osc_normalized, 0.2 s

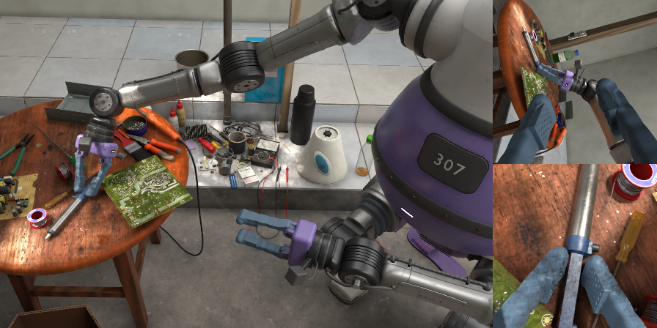R 571 -630 18, 60 24 -77, 38 -93 0, 15. L 470 -206 165, 42 -91 0, 0 1 100, 40. Camera 867 162 835, -53 -50 -69, -71 71 3

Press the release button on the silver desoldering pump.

[0.000, 0.000, 0.000, 0.000, 0.000, 0.000, 0.58, 0.000, 0.000, 0.000, 0.000, 0.000, 0.000, 0.22]
